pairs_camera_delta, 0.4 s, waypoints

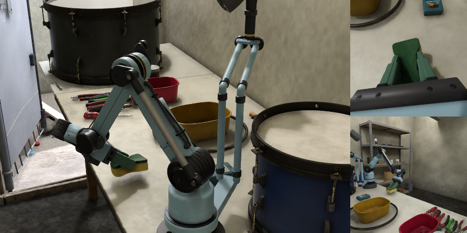R -137 125 1413, 70 42 57, 49 30 -82, 37. Camera 1561, -1 -91 -41

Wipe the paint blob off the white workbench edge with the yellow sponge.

position x=-66 y=-34 z=+52 rotation rx=+2.1 ry=+2.4 rz=+3.7 grip=-2
